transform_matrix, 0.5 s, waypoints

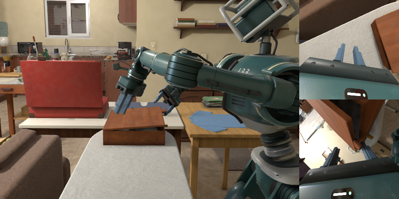R 349 -391 986, 54 74 -41, -63 3 -78, 69. L 528 -24 1061, 42 -1 -91, -54 -80 -24, 26. Base. Camera 473 1040 1319, -5 -98 -20, -100 4 1
right matrix: 0.564 -0.627 0.538 0.349 -0.673 0.029 0.739 -0.391 -0.479 -0.779 -0.405 0.986; gripper: 0.069
left matrix: 0.727 -0.542 0.422 0.528 -0.593 -0.805 -0.011 -0.024 0.345 -0.243 -0.907 1.061; gripper: 0.026
base: 0.000 0.000 0.000

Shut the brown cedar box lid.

right matrix: 0.570 -0.624 0.535 0.347 -0.669 0.026 0.743 -0.391 -0.478 -0.781 -0.402 0.965; gripper: 0.068
left matrix: 0.727 -0.541 0.422 0.528 -0.593 -0.805 -0.010 -0.024 0.345 -0.243 -0.907 1.061
